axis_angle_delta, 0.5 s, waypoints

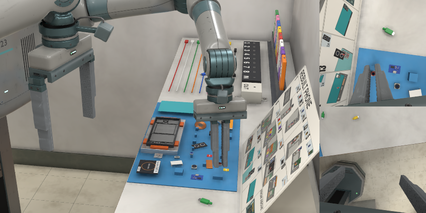R 523 -324 313, 0 0 -100, 0 -100 0, 128. L 694 74 53, 11 -17 -98, -85 -53 0, 12. Base. Camera 1047 -1011 768, -39 81 -44, 90 43 -1

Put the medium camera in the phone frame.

right position: 0.0 0.1 0.0
left position: -14.1 4.6 0.3; rotation: 0.00 0.01 -1.00 11.6; gripper: 1.0
base: 0.0 0.0 0.0
